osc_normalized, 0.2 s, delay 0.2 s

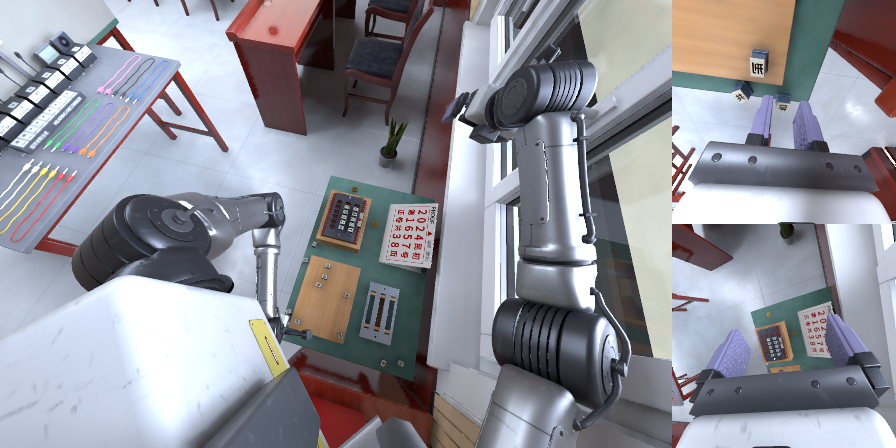R 633 206 517, 35 45 -82, 57 -80 -19, 94. L 13 111 51, 0 0 -100, -77 -64 0, 28. Base. Head 57 68. Camera 191 48 875, 20 31 -93, 84 -54 0

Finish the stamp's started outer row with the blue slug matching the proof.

[0.000, 0.000, 0.000, 0.000, 0.000, 0.000, -1.00, -0.001, 0.007, -0.059, 0.000, -0.001, 0.014, 0.40, 0.000, 0.000, 0.000, 0.000, 0.000]
